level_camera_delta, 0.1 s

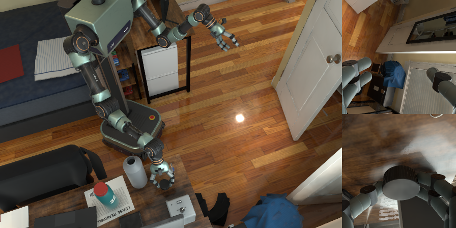R -96 1278 436, 13 89 -43, 98 -5 20, 43, tips 0 -29 145, 12 32 146, -12 30 147. L 279 958 1077, 68 63 -37, 38 -74 -55, 79, tips 0 49 145, 12 -47 147, -12 -48 147. Camera 1352, -4 83 56, 100 5 0

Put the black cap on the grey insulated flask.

R510440499499501493486t500516496i500492499m500483496 L500500500500500500501t500501500i500500500m500499500
